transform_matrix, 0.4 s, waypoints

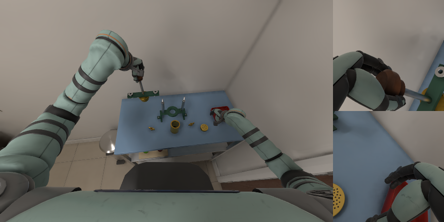R 455 -306 57, 0 -1 -100, 100 6 0, 62, tips 13 2 105, 20 77 105, 6 77 105. L 487 124 366, 10 6 -99, -97 23 -8, 28, tips 13 -18 105, 20 -59 105, 5 -58 105. Base. Camera 87 0 684, 57 0 -82, 1 -100 0
right matrix: -0.055 0.998 0.004 0.455 0.998 0.055 -0.005 -0.306 -0.005 0.004 -1.000 0.057; gripper: 0.062; thumb: 0.013 0.002 0.105; index: 0.020 0.077 0.105; middle: 0.006 0.077 0.105
left matrix: -0.224 -0.969 0.102 0.487 -0.971 0.231 0.064 0.124 -0.086 -0.085 -0.993 0.366; gripper: 0.028; thumb: 0.013 -0.018 0.105; index: 0.020 -0.059 0.105; middle: 0.005 -0.058 0.105
base: 0.000 0.000 0.000

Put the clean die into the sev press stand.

right matrix: -0.119 0.993 0.001 0.415 0.993 0.119 -0.002 -0.250 -0.002 0.001 -1.000 0.053; middle: 0.006 0.076 0.105
left matrix: -0.224 -0.969 0.104 0.486 -0.971 0.231 0.063 0.124 -0.085 -0.087 -0.993 0.369; gripper: 0.013; thumb: 0.013 -0.029 0.103; index: 0.020 -0.053 0.103; middle: 0.005 -0.054 0.103
